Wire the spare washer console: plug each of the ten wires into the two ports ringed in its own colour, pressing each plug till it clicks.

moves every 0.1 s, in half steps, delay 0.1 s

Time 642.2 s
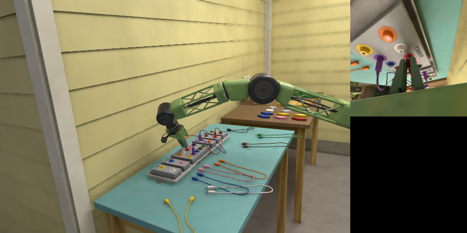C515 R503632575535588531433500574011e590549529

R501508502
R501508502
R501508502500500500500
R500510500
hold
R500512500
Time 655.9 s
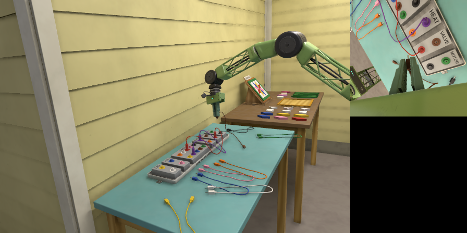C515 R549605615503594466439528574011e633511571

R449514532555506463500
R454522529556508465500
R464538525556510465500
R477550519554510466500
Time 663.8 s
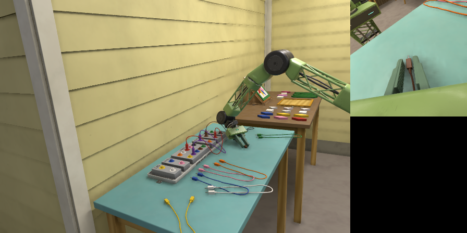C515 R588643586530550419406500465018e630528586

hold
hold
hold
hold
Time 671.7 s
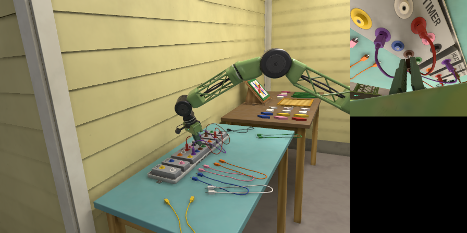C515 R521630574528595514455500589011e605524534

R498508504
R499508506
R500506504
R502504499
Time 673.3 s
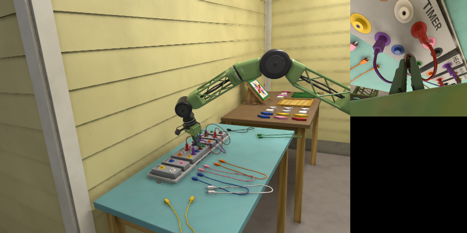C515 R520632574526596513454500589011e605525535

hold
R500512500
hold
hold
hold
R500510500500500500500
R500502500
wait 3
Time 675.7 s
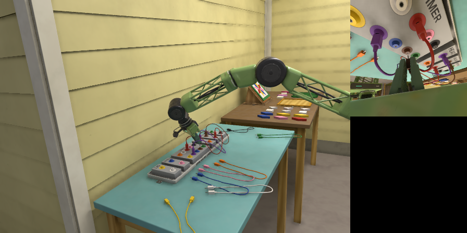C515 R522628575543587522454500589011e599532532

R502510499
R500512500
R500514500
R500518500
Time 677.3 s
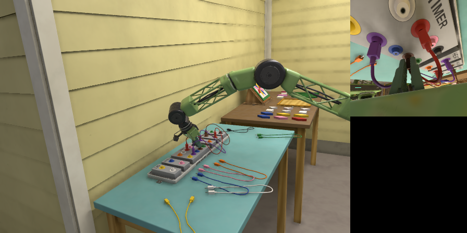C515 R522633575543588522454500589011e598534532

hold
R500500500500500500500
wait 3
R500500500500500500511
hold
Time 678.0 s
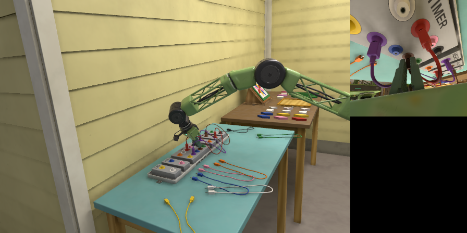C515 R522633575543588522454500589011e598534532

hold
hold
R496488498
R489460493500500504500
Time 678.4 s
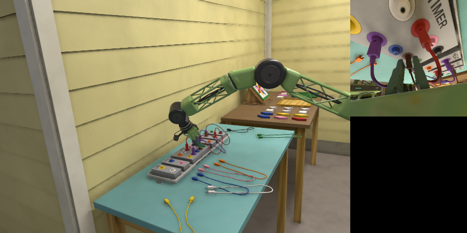C515 R522633575543588522454500589022e598534532

R482428490499498513500
R481400493490496521500
R493400507480494525500
R515424538471496528500
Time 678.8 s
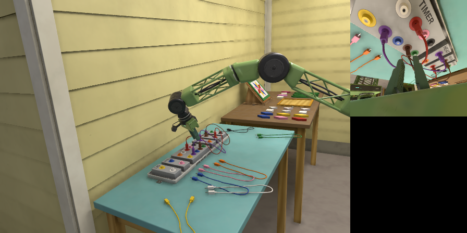C515 R519616574532593518452499588022e606521532

R535454566463498528500
R545482583462502526500
R547500586467504526500
R549506588469504527500
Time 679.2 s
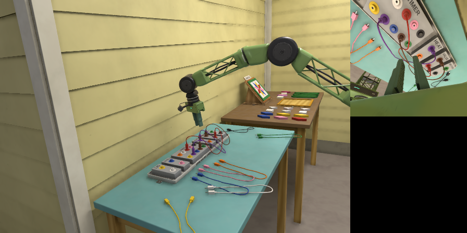C515 R526608588512599494451511586022e621510549

R550502587471506528500
R550504589474510530500
R550504589480512532500
R551502591483512532500
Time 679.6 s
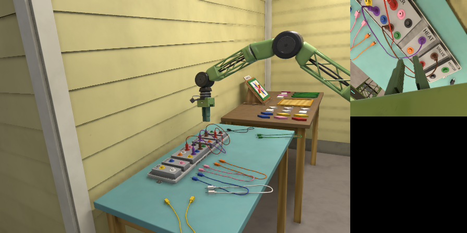C515 R537609607489596475452518586022e636504566

R551502595486514535500
R552506600489518535500
R553504599493520533500
R555504602497522533500
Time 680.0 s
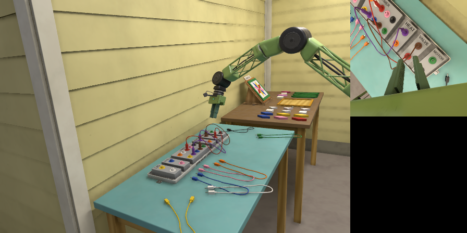C515 R549609628462587469459514590022e651501580

R556504607502524532500
R557504608505528530500
R556518604507528526500
R551544591507528519500
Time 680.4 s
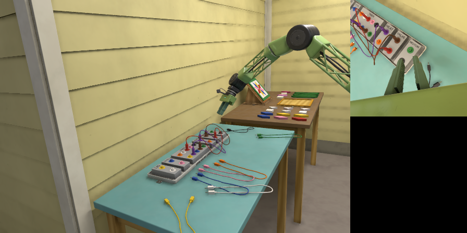C515 R562610651438576480475505597022e664499591

R538572571506524513500
R518586536503518508500
R505582511502512503500
R498570501500508500500
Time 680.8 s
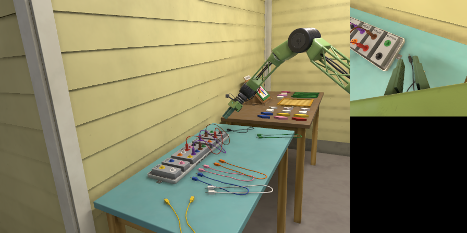C515 R569626664429570493490500600022e665506599

R500548500499504498500
R500522500
R499506498499500498500
hold
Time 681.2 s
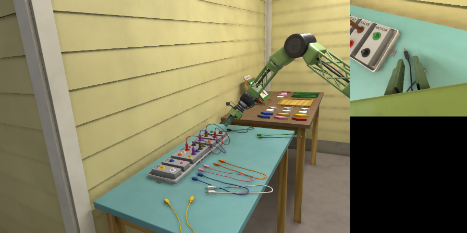C515 R569634664429571495493500600022e663510601

hold
hold
R481508493501492502500
R463518486501486502500
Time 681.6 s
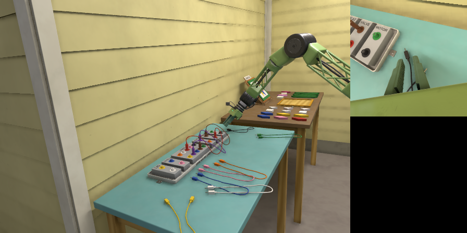C515 R567635663429571493490500600022e662511601

R459530484501486502500
R468532487501488502500
R480530494500492500500
R488524496
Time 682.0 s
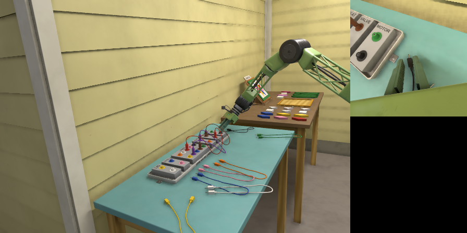C515 R560642661430570487482500598022e657518603

R496512498
hold
hold
R500498500500500500478
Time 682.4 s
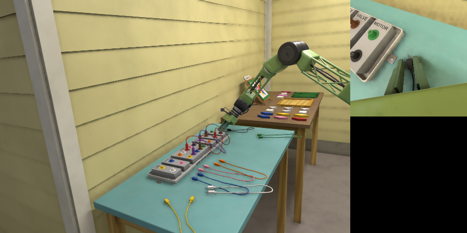C515 R559643660430570487481500598022e656519603

hold
hold
hold
hold
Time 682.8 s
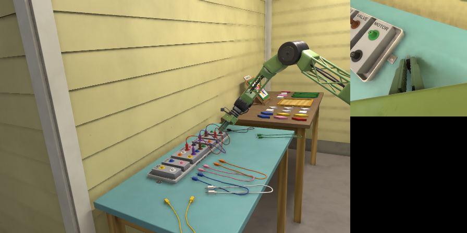C515 R559643660430570487481500598011e656519603

hold
hold
hold
R500472496500498500500
R498442489500494500500
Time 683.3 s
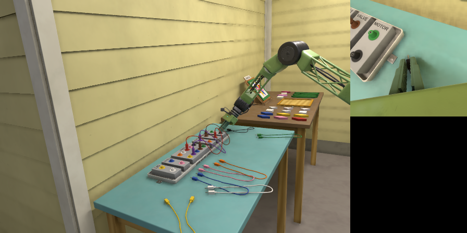C515 R559643660430570487481500598011e656518603

R498430485497484492500
R499444484491474482500
R502450485491472470500
R504452483495474463500
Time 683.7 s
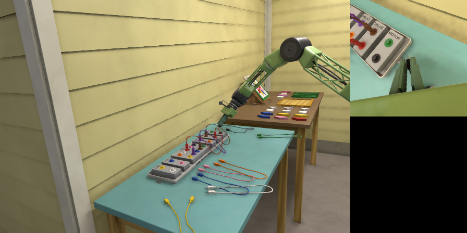C515 R559629657439575475468506595011e656514600

R502458477500478455500
R503466475505482447500
R501470468511488443500
R501476464516492440500
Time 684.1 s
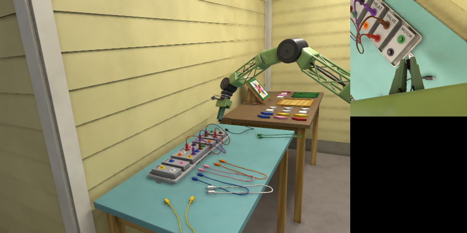C515 R560620652474591469459519589011e647516593

R500482462522498438500
R500490462527502438500
R500494460531504437500
R501496461537506439500
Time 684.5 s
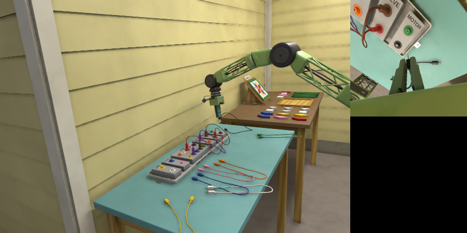C515 R560616644517597485468520592011e632521582

R500502462543508442500
R500506462544508446500
R497526462533504455500
R497548466522502467500
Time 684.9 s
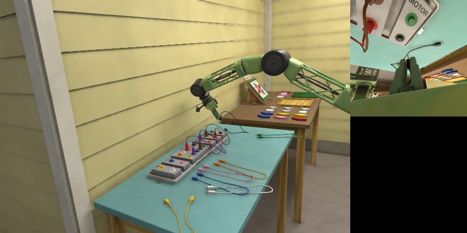C515 R560616636555583510478503598011e617531570

R499556479510500479500
R499548491501500490500
R502530499
R502510499
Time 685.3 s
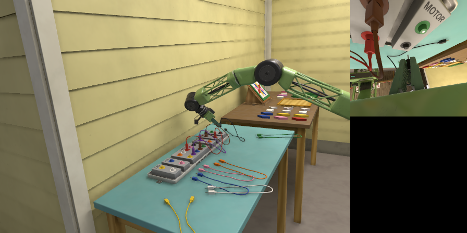C515 R560627633566574515479500598011e611539569

R499500498500500500500
hold
R500502500
hold
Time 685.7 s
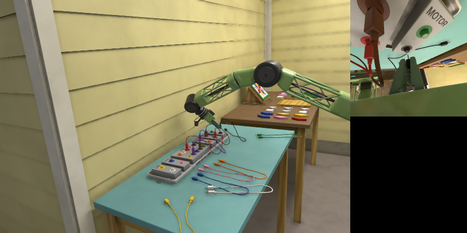C515 R560627633566574514479500598011e611539569

hold
R500506500
R500512500
R498516501
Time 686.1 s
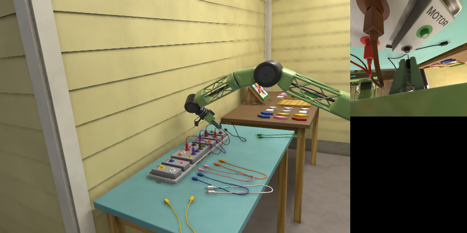C515 R560628632566574514479500598011e611539569

R500516500
R500516500
R500520500
R500522500
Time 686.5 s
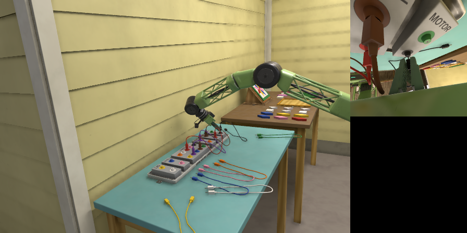C515 R560631633566573514479500598011e610541570

R500524500
R500528500
R500528500
hold
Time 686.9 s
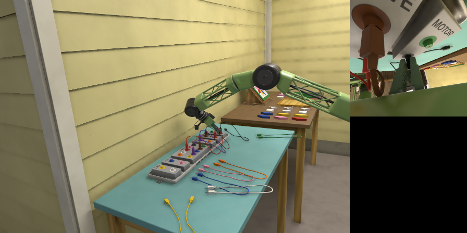C515 R560633633567573515479499598011e609543570

hold
hold
R500512500
R500498500
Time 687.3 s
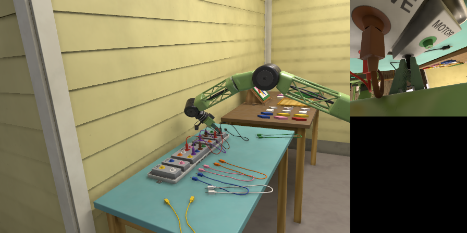C515 R560633633567572515479500598011e609543570

R500496500
hold
hold
hold
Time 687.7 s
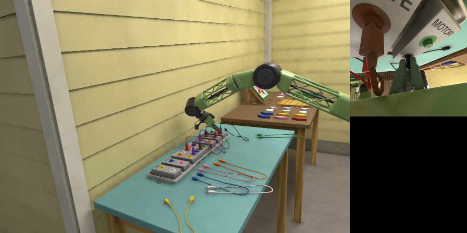C515 R560633633566574514479500598011e610541570

R500500500
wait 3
R500500500500500500511
hold
hold
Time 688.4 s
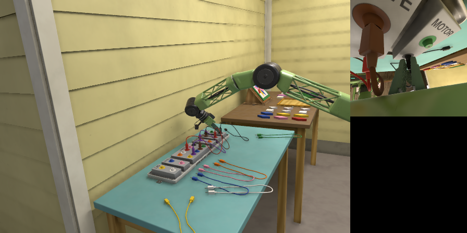C515 R560633633566574514479500598022e610541570

hold
R494490499501500502500
R481464496503498505500
R471440495504498514500
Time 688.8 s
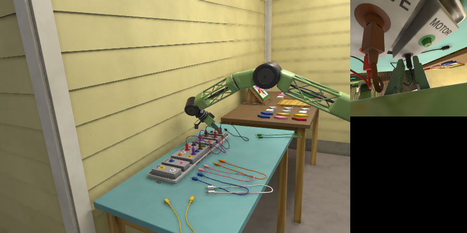C515 R558629632565575516478498598022e610540569

R471424495501498528500
R477424498497502540500
R486434500493506552500
R494454509492510558500
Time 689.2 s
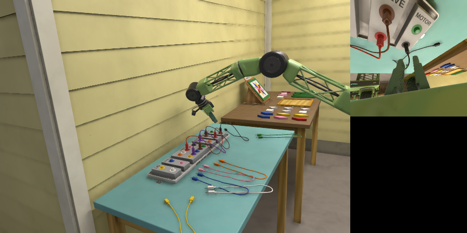C515 R553614632541590514481494598022e621522566

R507462522493516559500
R513474532492520558500
R521486537492526555500
R526496541494530551500
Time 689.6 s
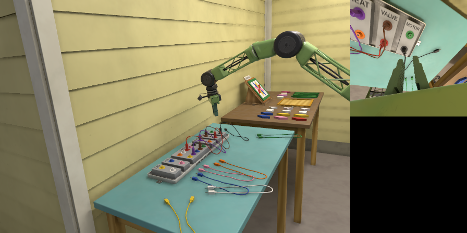C515 R555608638502600506499494600022e640503569

R527502542498532549500
R528506544498536546500
R528504544502538544500
R529506546504540540500
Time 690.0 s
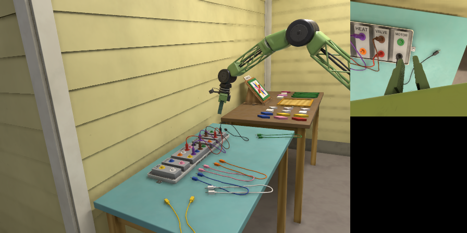C515 R561609647470595510527498596022e655492573

R531504545507542538500
R531506545510544534500
R531506545510546531500
R530510543513546527500
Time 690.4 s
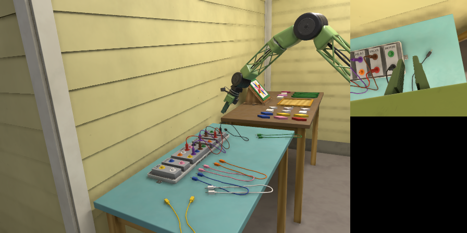C515 R568609657453583529557504582022e663487573

R529518538514544522500
R524520534513540518500
R520526528513538513500
R517534520515536509500
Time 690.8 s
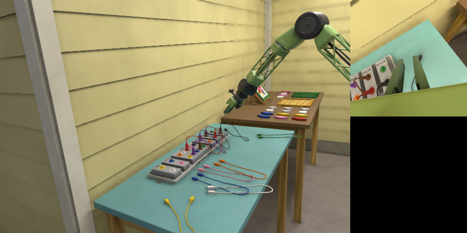C515 R573614664454572552579506561022e662488573

R514538515516536506500
R509542511518538505500
R507546507519540504500
R504548502518536503500
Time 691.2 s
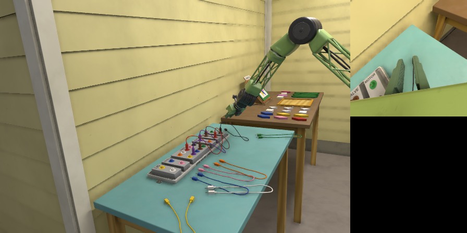C515 R576623667469563572593504537022e652495573

R501548502514530500500
R500548500508518497500
R500542500504508495500
R500520500
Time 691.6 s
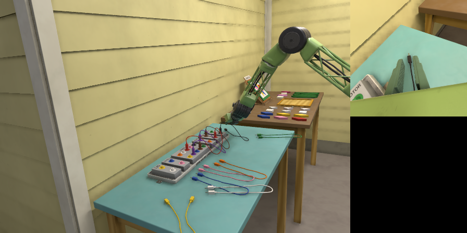C515 R577633667481557580597500523022e643503574

hold
hold
R500500500
hold
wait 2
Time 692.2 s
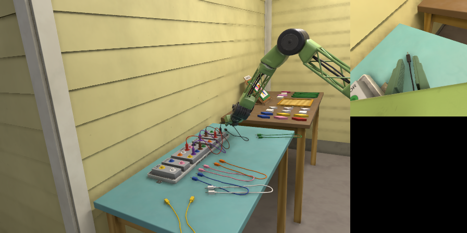C515 R577633667482557580597500522022e642504574

R492514517
R486528535501500502500
R486538537
R489534531
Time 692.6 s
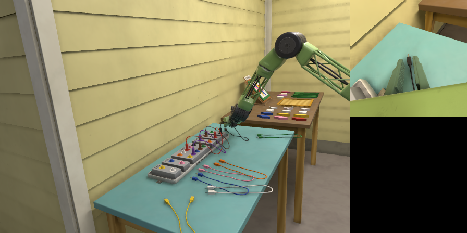C515 R575638673481557580597500522022e640509578

R492532521500500500500
R496526512
R499512503
hold
